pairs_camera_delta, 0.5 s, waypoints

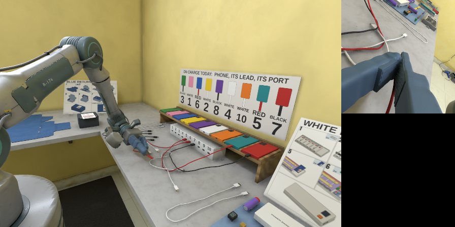R -112 164 728, 67 51 -54, -61 -4 -79, 0. Base. Camera 426, 4 -96 -28

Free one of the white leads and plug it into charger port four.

position x=-55 y=+23 z=-22 rotation rx=-0.5 ry=+9.5 rz=+2.8 | base forward=+0 left=+0 turn_left=+0.0
